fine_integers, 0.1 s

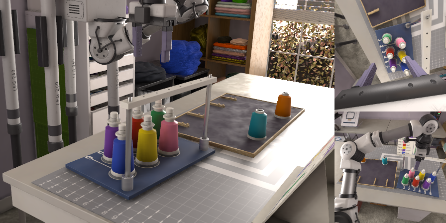R 653 -272 258, 0 0 -100, 100 -6 0, 80. Base. Camera 1244 -1022 436, -55 77 -32, 81 59 4
65255,-27160,25765,22804,21538,-20,7958,0,0,0

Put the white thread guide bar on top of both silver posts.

done
